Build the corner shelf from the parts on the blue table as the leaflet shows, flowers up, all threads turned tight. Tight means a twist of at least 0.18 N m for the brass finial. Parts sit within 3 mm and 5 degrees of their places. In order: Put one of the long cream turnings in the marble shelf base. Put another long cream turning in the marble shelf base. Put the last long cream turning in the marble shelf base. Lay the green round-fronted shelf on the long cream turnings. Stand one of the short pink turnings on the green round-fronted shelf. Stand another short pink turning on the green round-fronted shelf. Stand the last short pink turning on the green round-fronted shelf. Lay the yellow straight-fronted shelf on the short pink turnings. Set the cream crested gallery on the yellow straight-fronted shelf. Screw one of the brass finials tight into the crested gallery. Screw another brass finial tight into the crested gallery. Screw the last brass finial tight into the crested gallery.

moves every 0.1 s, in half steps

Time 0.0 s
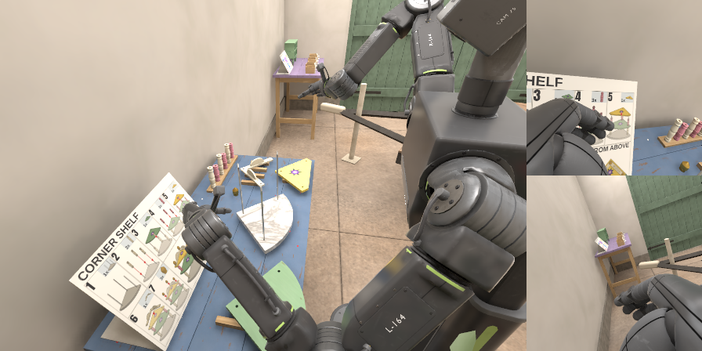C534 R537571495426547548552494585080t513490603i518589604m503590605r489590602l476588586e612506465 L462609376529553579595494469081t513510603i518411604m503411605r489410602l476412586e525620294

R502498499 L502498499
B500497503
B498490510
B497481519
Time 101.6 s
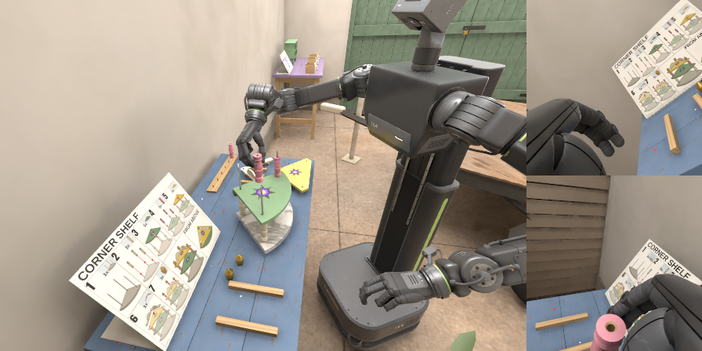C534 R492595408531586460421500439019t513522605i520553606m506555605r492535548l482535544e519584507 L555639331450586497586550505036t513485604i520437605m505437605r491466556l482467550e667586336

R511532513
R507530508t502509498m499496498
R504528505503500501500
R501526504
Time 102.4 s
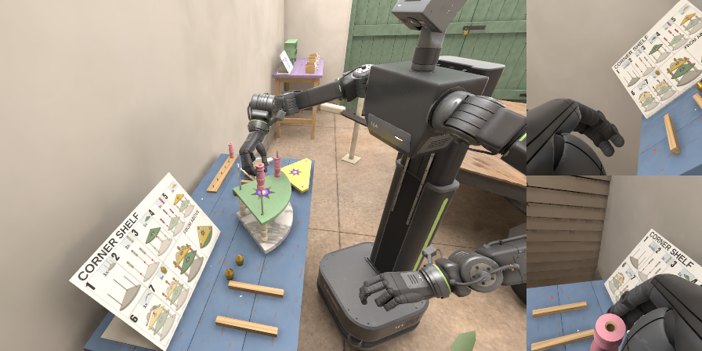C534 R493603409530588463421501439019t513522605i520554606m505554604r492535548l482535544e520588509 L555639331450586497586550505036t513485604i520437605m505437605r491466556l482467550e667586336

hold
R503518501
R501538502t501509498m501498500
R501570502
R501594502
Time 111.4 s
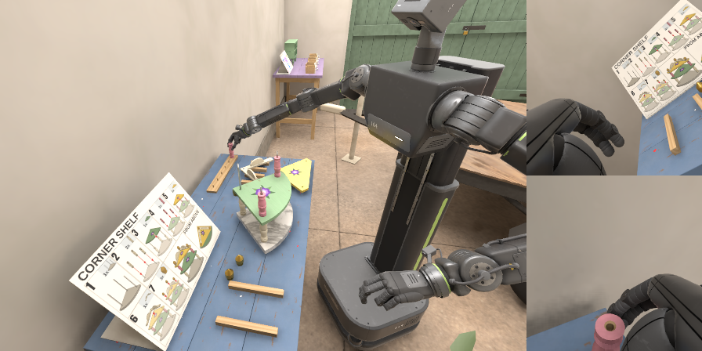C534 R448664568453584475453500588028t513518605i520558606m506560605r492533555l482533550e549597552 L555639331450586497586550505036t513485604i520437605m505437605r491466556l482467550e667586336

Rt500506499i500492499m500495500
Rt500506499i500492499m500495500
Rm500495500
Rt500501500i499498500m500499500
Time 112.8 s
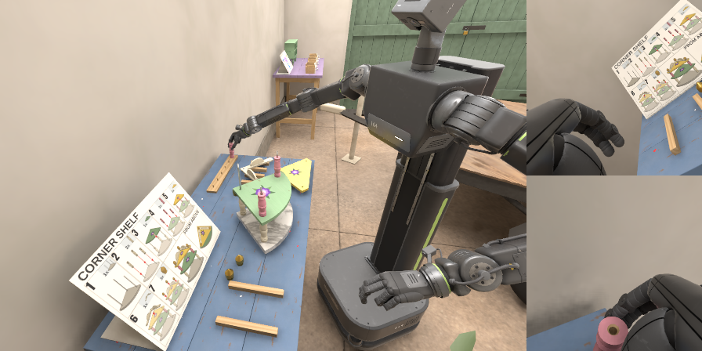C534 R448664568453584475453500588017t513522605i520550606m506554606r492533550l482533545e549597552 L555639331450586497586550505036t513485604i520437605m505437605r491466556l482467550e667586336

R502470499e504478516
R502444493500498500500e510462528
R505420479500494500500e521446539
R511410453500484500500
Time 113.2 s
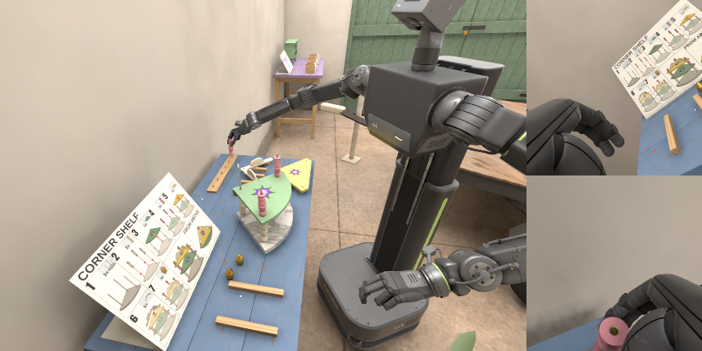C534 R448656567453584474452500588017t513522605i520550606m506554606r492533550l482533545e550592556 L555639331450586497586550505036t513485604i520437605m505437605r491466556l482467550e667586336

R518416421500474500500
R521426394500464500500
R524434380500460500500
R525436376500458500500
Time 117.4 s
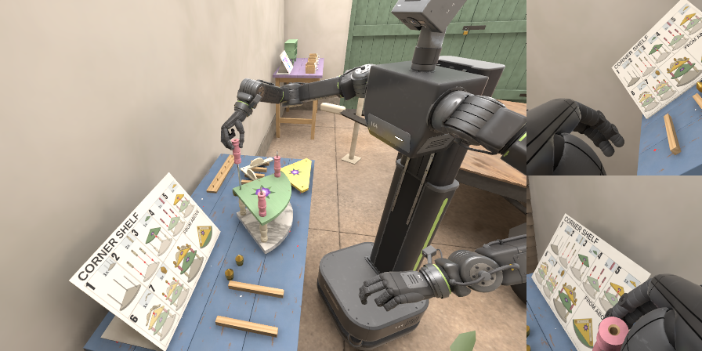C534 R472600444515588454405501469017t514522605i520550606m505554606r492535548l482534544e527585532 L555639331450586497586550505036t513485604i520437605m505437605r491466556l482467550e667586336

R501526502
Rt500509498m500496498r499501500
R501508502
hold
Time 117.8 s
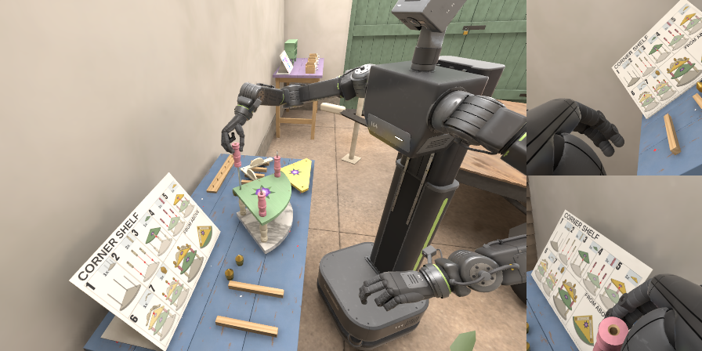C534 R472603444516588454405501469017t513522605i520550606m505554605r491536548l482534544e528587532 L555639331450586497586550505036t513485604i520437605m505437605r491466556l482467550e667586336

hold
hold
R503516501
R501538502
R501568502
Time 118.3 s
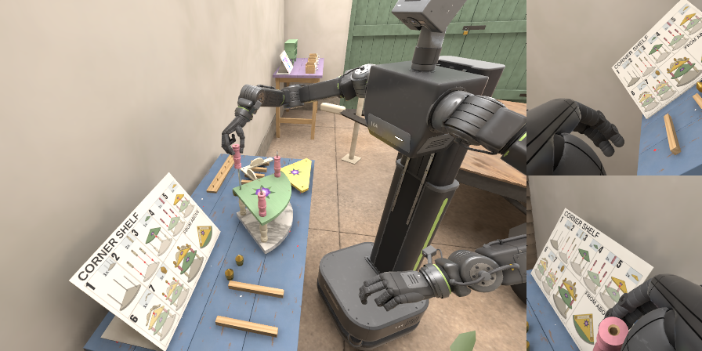C534 R472605444516588455405501469017t513522605i520550606m505554605r491536548l482534544e528588532 L556639331450586497586550505036t513485604i520437605m505437605r491466556l482467550e667586336

R501592502
R503602503
R503598503
R503578501
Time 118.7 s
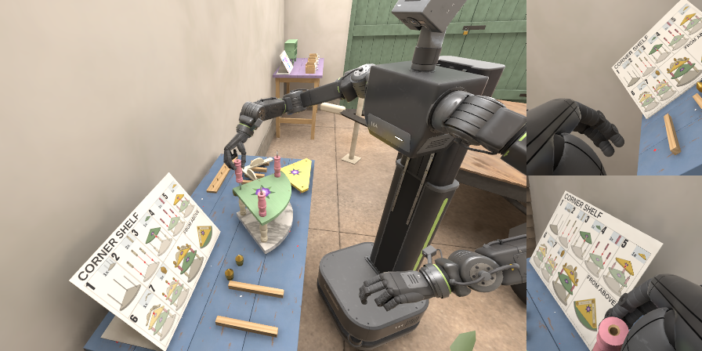C534 R472621444516588454405501469017t513522605i520550606m505554605r491536548l482534544e531594533 L555639331450586497586550505036t513485604i520437605m505437605r491466556l482467550e667586336

R503554501t500507498i499497499m500497499
R503530501t500502500i500499500m500499500
Rt500499500i500501500m500501500
Rt500499500i500501500m500501500
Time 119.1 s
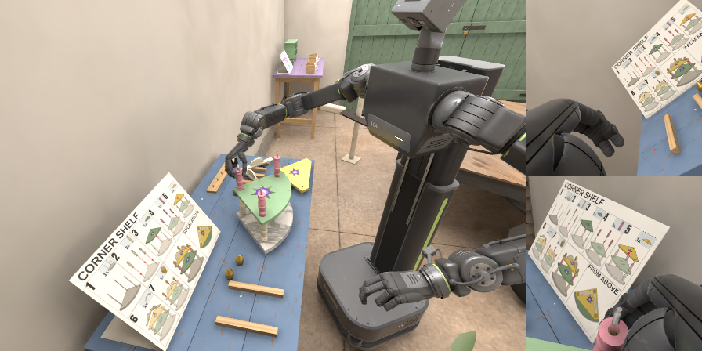C534 R472628444516588454405501469019t513521605i520551606m505554606r491536548l482534544e532597533 L555639331450586497586550505036t513485604i520437605m505437605r491466556l482467550e667586336

Rt500498500i500502500m500502500
Rt500498500i500503500m500503500
Rt500495500i500507500m500506500r500500501l500500501
Rt500491500i500514500m500510500r500500503l500498502
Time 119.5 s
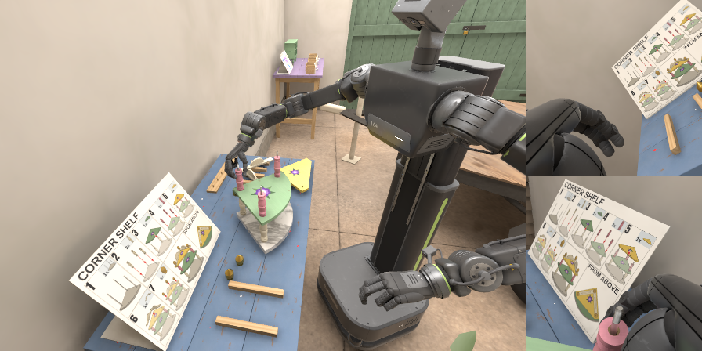C534 R472629444515588454405501469025t513518605i520554606m505558606r491536548l482534544e532597533 L555639331450586497586550505036t513485604i520437605m505437605r491466556l482467550e667586336

Rt500493500m500509500r500500503l500499504
Ri500508499r500498505
Rl501500503
Rl500500502
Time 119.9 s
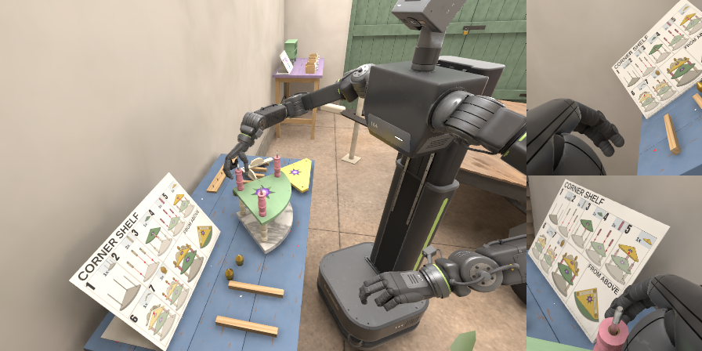C534 R472629444515588454405501469042t513512605i520566606m505566606r491534553l482533548e532597532 L555639331450586497586550505036t513485604i520437605m505437605r491466556l482467550e667586336

Rr500500502
Rl500500501
Rl501500501
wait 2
R499484509
R494468519e496478512
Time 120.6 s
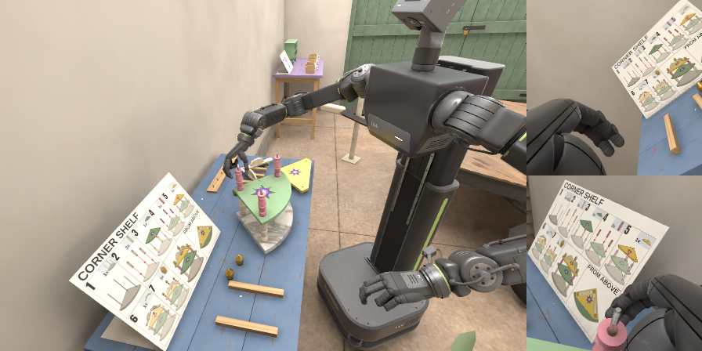C534 R472627445515588454405501469043t513511605i520567605m505567606r491534555l482533550e532597533 L555639331450586497586550505036t513485604i520437605m505437605r491466556l482467550e667586336

R486446537501500502500
R476440551502500506500
R458476560505498513500
R446522567506496521500
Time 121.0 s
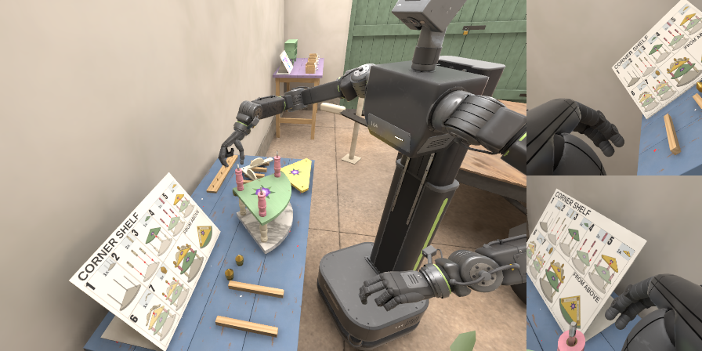C534 R468620451513589456405498469043t513511605i520567605m505567606r491534555l482533550e532592537 L556639331450586497586550505036t513485604i520437605m505437605r491466556l482467550e667586336

R456558576509494529500
R476570590511494534500
R510562601511494536500
R539548607511494536500
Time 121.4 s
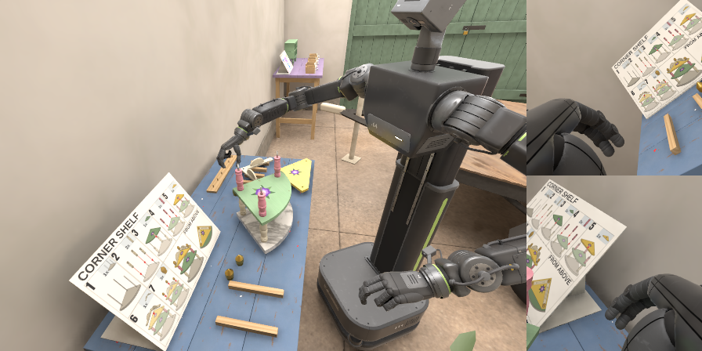C534 R463632468495592461408481465043t513511605i520567605m505567606r491534555l482533550e539593544 L555639331450586497586550505036t513485604i520437605m505437605r491466556l482467550e667586336

R565534606511494534500
R577524606512494532500
R584518601511494530500
R585514597510494526500
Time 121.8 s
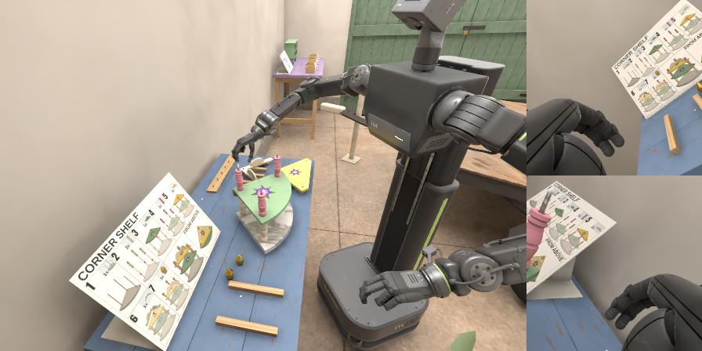C534 R475636487478592468415466461043t513511605i520567605m505567606r491534555l482533550e553587560 L556639331450586497586550505036t513485604i520437605m505437605r491466556l482467550e667586336

R573510577508494523500
R560506559506494517500e545440537
R549506546505496513500e528442524
R542506544504498511500e515430518
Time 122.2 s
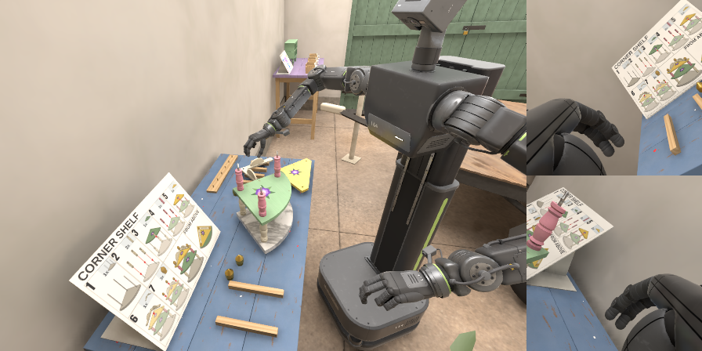C534 R484638498469590471420458458043t513511605i520567605m505567606r491534555l482533550e563577568 L555639331450586497586550505036t513485604i520437605m505437605r491466556l482467550e666586336

R544506545504496511500
R550504550503494514500
R555504552504494516500
R554502548502494516500
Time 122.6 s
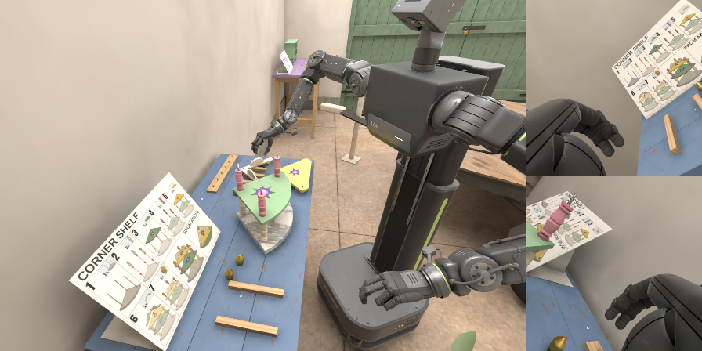C534 R492639506462588473424453454043t513511605i520567605m505567606r491534555l482533550e563561569 L555639331450586497586550505036t513485604i520437605m505437605r491466556l482467550e667586336

R546502543502496512500
R530500529501496508500
hold
hold
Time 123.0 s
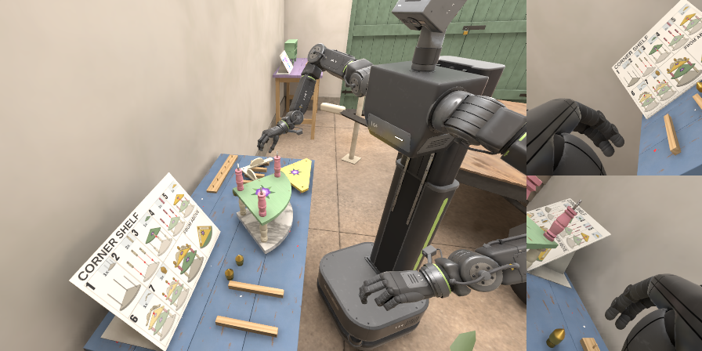C534 R497639511458587473427450453043t513511605i520567605m505567606r491534555l482533550e562555568 L556639331450586497586550505036t513485604i520437605m505437605r491466556l482467550e667586336

hold
hold
hold
B497494500
B491483501
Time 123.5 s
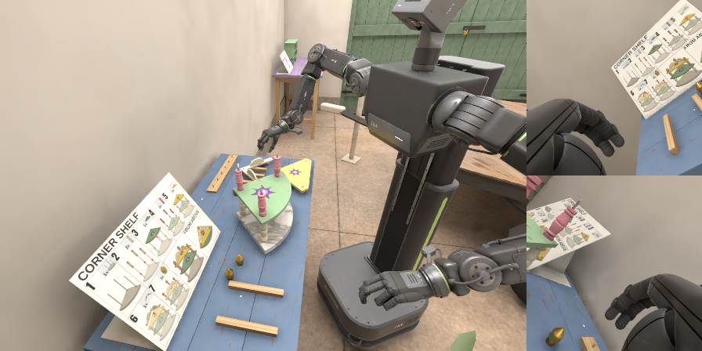C534 R497639512458587473428450452043t513511605i520567605m505567606r491534555l482533550e563554569 L556640332450587497586550505036t513485604i520437605m505437605r491466556l482467550e667586337

B483471501
B477461501
B474453501
R502500506 B473451502
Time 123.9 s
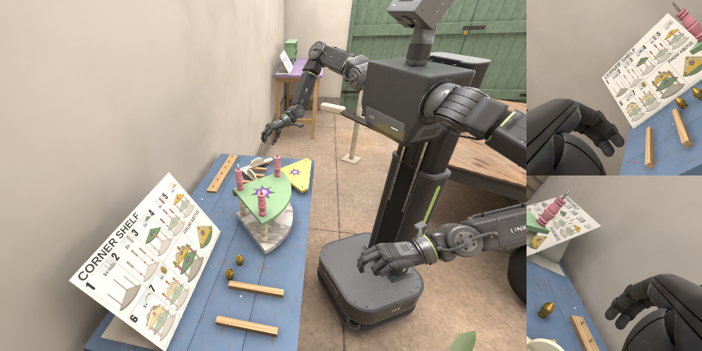C534 R501639533458587472428450452043t513511605i520567605m505567606r491534555l482533550e566554587 L561639353450586497586550505036t513485604i520437605m505437605r491466556l482467550e671586356

B474454502
B478461501
B484472501
B491485501
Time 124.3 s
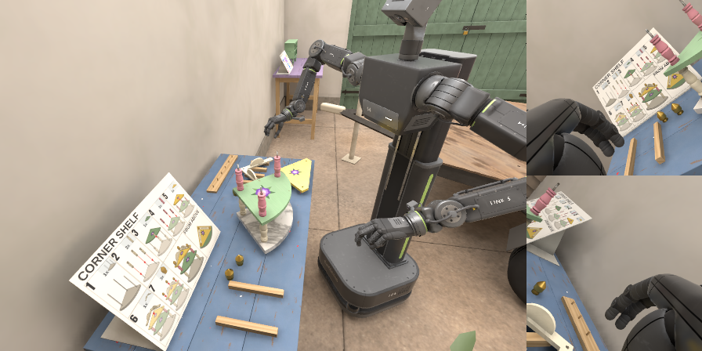C534 R504639550458586472428450452043t513511605i520567605m505567606r491534555l482533550e569554606 L565638371450586496586550505036t513485604i520437605m505437605r491466556l482467550e675586375

hold
hold
hold
hold
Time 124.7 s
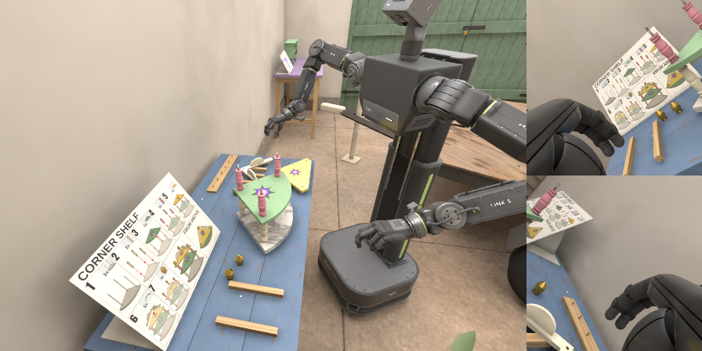C534 R504639549458587473428450452043t513511605i520567605m505567606r491534555l482533550e569554607 L564639369450586497586550506036t513485604i520437605m505437605r491466556l482467550e675586376

hold
hold
hold
hold
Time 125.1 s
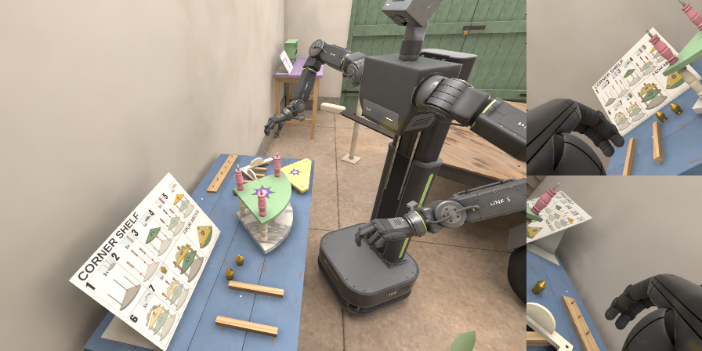C534 R504639550458587472428450452043t513511605i520567605m505567606r491534555l482533550e569554607 L564639370450586497586550505036t513485604i520437605m505437605r491466556l482467550e675586376

L508514510500494494500t500502500i500498500m500497500
L515528524500486487500
L523546540499476481500
L528558554499468475500
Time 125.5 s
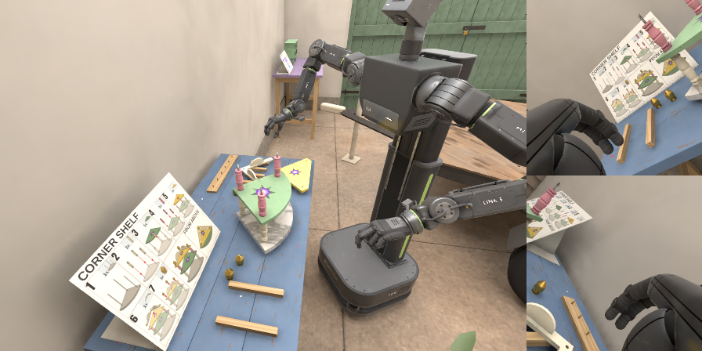C534 R504639550458587472428450452043t513511605i520567605m505567606r491534555l482533550e569554607 L567645374457590492589543514040t512487604i520435605m505434605r491466556l482467550e677591380

L531568565500464472500
L530574576500464472500
L527578590499466475500
L519578604496472478500e490608617
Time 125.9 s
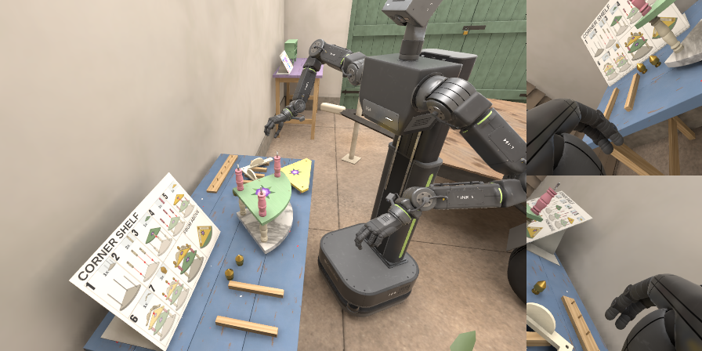C534 R504639550458587472428450452043t513511605i520567605m505567606r491534555l482533550e569554607 L573658387475595484590529532040t512487604i520435605m505434605r491466556l482467550e680610395

L509572616494478483500e485598627
L501566623492484490500e483584634
L495558630493492498500
L487550633492500507500
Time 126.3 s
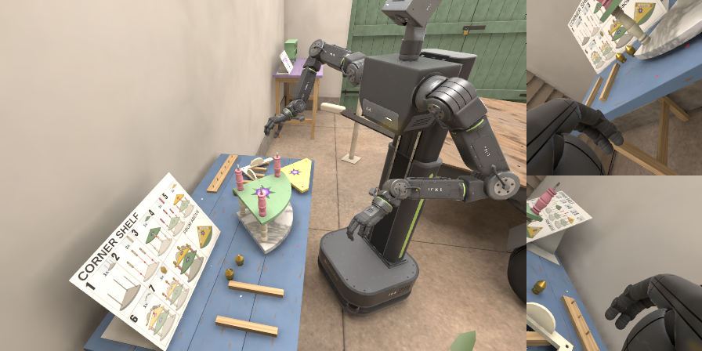C534 R504639550458587472428450452043t513511605i520567605m505567606r491534555l482533550e569554607 L573669408481596478588526539040t513487604i520435605m505434605r491466556l482467550e677625418

L482544635492506514500
L477536634492512520500e494516611
L473528634493516526500e491508569
L468524633495522532500e488508530
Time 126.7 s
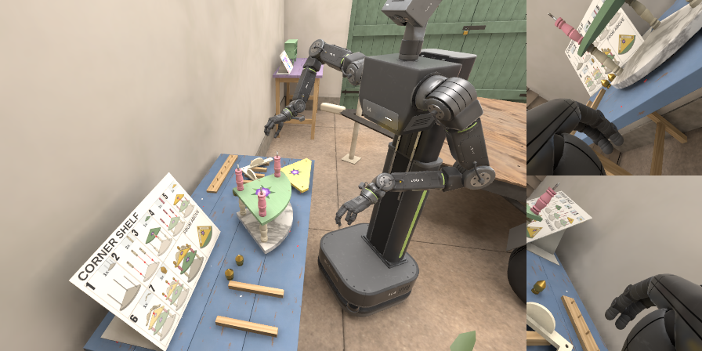C534 R504639550458587472428450452043t513511605i520567605m505567606r491534555l482533550e569554607 L569675428471592475587536534040t512487604i520435605m505434605r491466556l482467550e676629438

L469518629496526536500e480512497
L471514624499528537500e474516482
L476510615499530539500e472516476
L481508609501532538500
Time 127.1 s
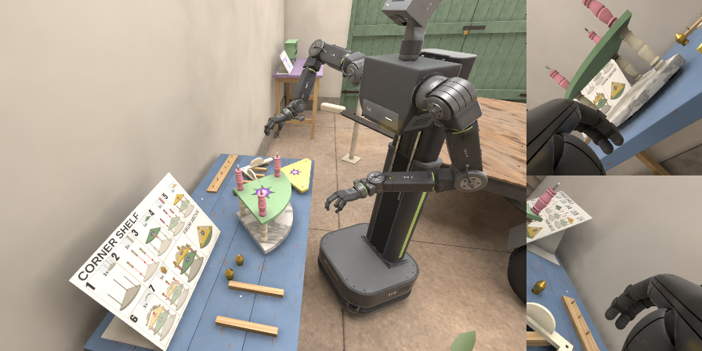C534 R504639550458587472428450452043t513511605i520567605m505567606r491534555l482533550e569554607 L563677449449583478581555520040t512487604i520435605m505434605r491466556l482467550e672632438

L484506602503534537500
L489504596505534537500
L491502591505534537500
L493500586507536536500
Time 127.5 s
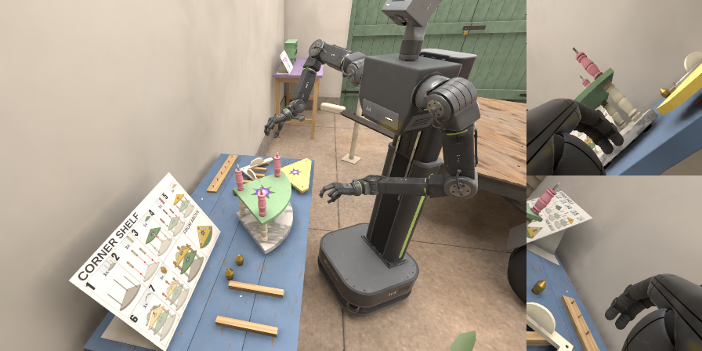C534 R504639550458587472428450452043t513511605i520567605m505567606r491534555l482533550e569554607 L560677470427568493568573505040t512487604i520435605m505434605r491466556l482467550e664635432

L496500581507536536500
L497498578509536535500
L498498575509536535500
L498496575508536533500
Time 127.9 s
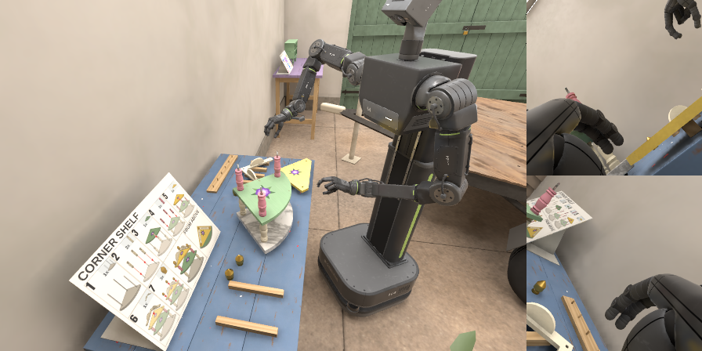C534 R504639550458587472428450452043t513511605i520567605m505567606r491534555l482533550e569554607 L559676485415552512551586496040t512487604i520435605m505434605r491466556l482467550e653639428

L497496573506536534500
L495496574506536534500
L495498572508536533500
L496498570508534533500e409506525
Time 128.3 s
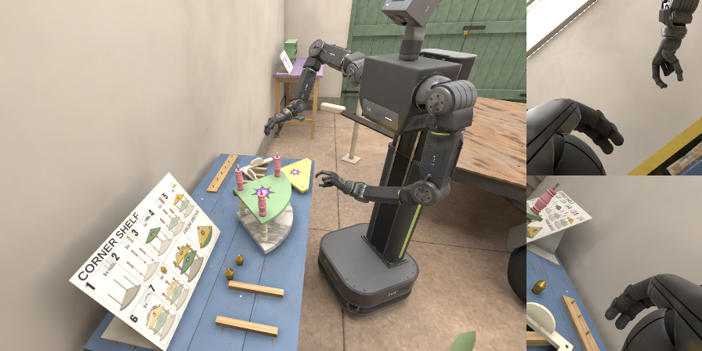C534 R504639550458587472428450452043t513511605i520567605m505567606r491534555l482533550e569554607 L558675499411533531532594491040t512487604i520435605m505434605r491466556l482467550e639641430

L496498559506530528500
L496496546504524522500
L497496527503514514500
hold
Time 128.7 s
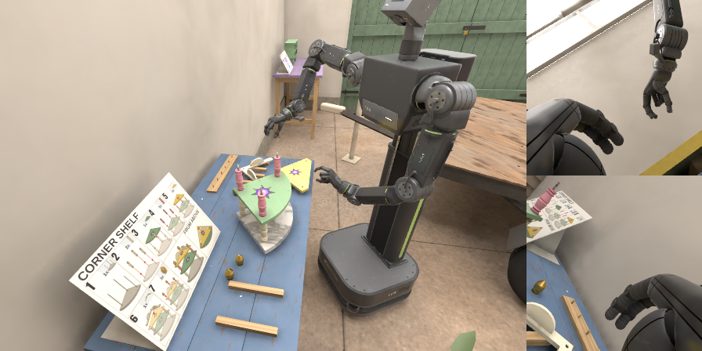C534 R504639550458587472428450452043t513511605i520567605m505567606r491534555l482533550e569554607 L557674507412521543519598491040t512487604i520435605m505434605r491466556l482467550e628641434

L501500502
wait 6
L501498497
hold
hold
hold
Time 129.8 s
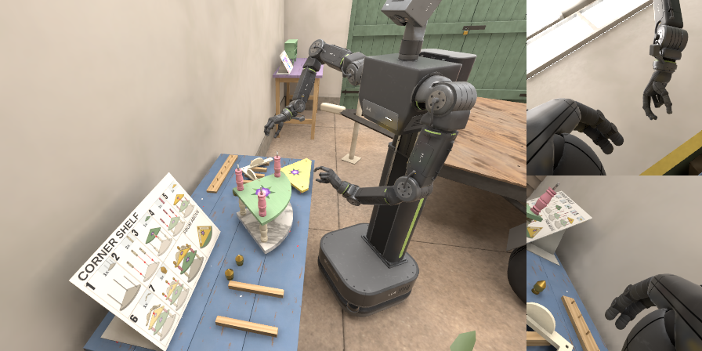C534 R504639550458587472428450452043t513511605i520567605m505567606r491534555l482533550e569554607 L557674507412521544519598491040t512487604i520435605m505434605r491466556l482467550e627641435

L493500505
L483500511
L474498516500502500500
L468498518
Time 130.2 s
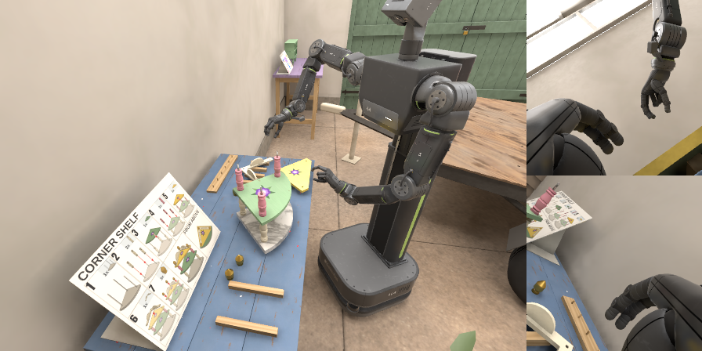C534 R504639550458587472428450452043t513511605i520567605m505567606r491534555l482533550e569554607 L554674509413521544518598491040t512487604i520435605m505434605r491466556l482467550e625641437

L466498517
L464498518
L464498518
L465500519
